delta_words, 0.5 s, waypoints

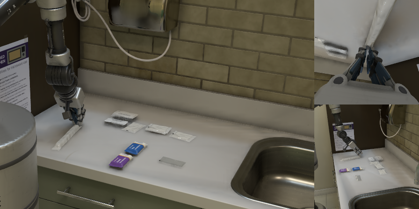R -243 727 1708, 14 80 58, -97 0 22, 9. Camera 768, 2 36 93, 100 -5 0

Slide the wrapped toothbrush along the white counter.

R right 1 up 26 tipaway 0 open 7
